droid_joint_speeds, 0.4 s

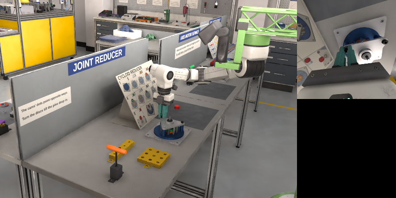R joints 53 65 -84 115 -111 105 160, 710 37 928, 0 -1 -100, -98 22 0, 12. Torso joints 432. Base. Camera 363 1418 1570, 27 -89 -36, -95 -31 4

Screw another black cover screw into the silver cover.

[0.00, 0.00, 0.00, 0.00, 0.01, -0.01, -0.03, 0.71, 0.000, 0.000, 0.000, 0.000]
